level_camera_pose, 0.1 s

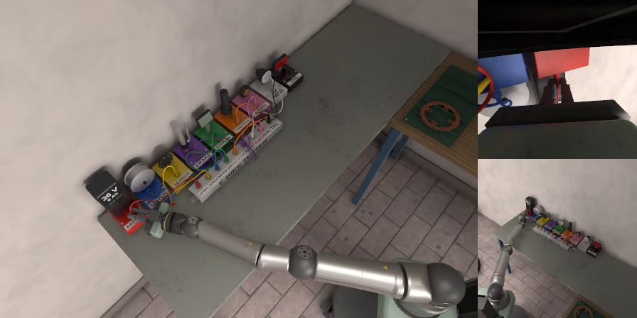R -437 1047 408, -97 4 26, -26 1 -97, 12. Camera 1117, -6 86 50, 100 7 0
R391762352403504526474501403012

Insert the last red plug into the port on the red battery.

R391763352403504526474501403000
